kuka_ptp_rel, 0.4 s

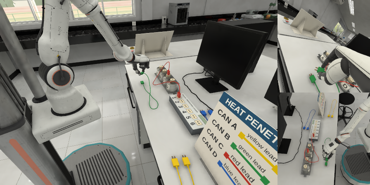R joints -12 15 135 -3 -27 17, 607 159 108, 25 12 -96, 94 22 28, 9, tips 24 45 177, 22 86 178, 9 64 90, -14 61 80, -31 59 72. Torso joints 533. Camera 75 -687 590, 42 71 -56, 85 -53 -4

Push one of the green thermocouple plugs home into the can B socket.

PTP_REL {A1 0.69, A2 2.01, A3 -4.62, A4 -0.34, A5 -4.58, A6 -23.54}
GRIP(0.0)
SET_thumb({thumb_x 0.1, thumb_y 2.9, thumb_z -1.1})
SET_index({index_x 0.5, index_y -2.5, index_z -0.2})
SET_middle({middle_x 0.2, middle_y -0.1, middle_z -1.3})
